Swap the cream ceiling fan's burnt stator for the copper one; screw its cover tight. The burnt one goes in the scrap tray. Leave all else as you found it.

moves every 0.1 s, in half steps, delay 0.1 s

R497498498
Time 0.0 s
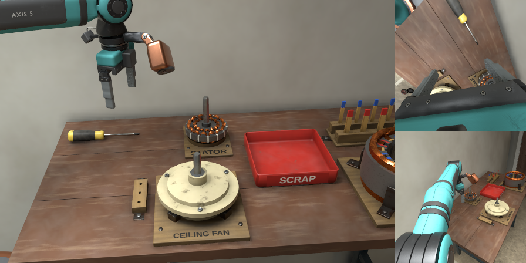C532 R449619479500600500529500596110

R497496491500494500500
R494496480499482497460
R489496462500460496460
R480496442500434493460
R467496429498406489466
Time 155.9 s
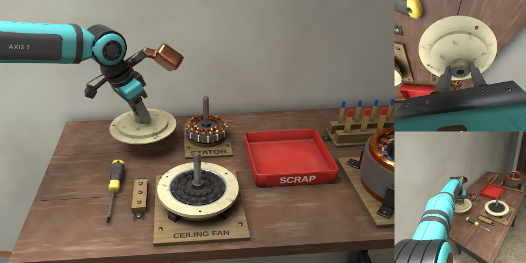C532 R459641487527594519442500581041

R490578508
R496552502500498500500
R497532501
R498516499
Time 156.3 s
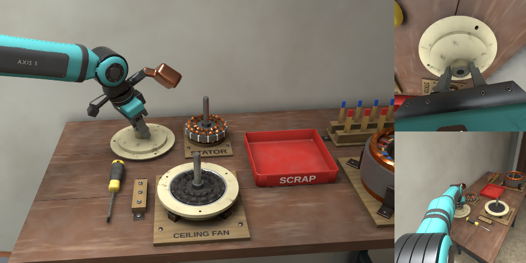C532 R458654489526594520439500580041

hold
hold
hold
R498500499500500500519
hold
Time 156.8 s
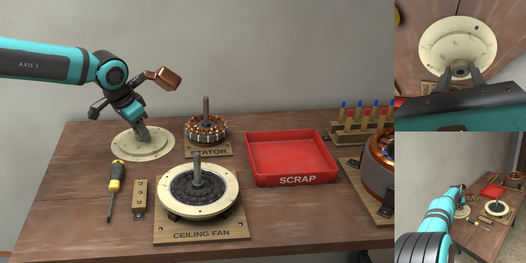C532 R458655489526594520439500579041

hold
hold
R497494498
R495488497
R492478495
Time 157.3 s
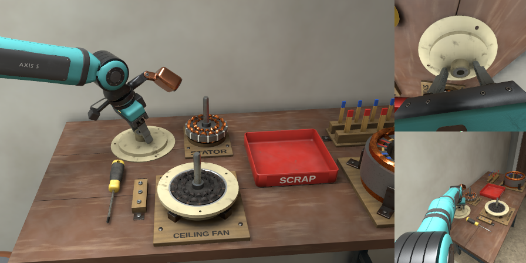C532 R458655489526594520439500579060

R488464492
R488456490
R493452488500502500500
R504446479500506500480
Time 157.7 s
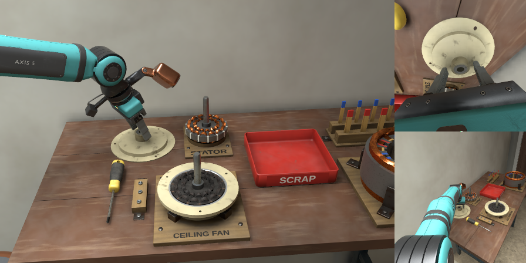C532 R457651488526594520439500579060

R516430468500510500500
R530410446500516500500
R543398423500520500500
R555396400500524500500
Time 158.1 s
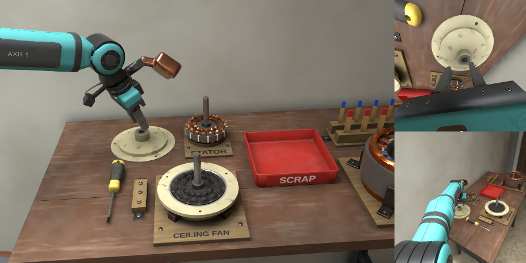C532 R459642484527594519443500582040

R564406382500526500500
R572420370497526501500
R577436362497526501500
R581450355498528499500
